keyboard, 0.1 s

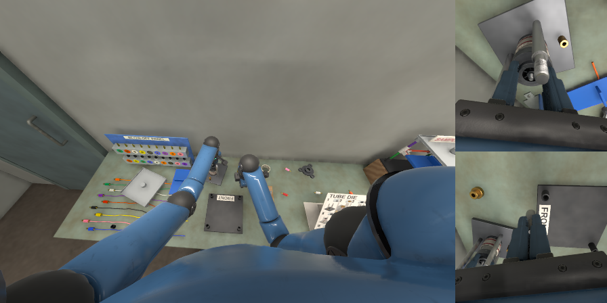R 76 725 328, -3 100 8, 12 8 -99, 6. L -92 795 482, -6 100 7, -75 0 -67, 36. Base. Camera 902, 0 81 59, 100 0 0

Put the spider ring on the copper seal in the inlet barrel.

R> x6 L> r4 z15
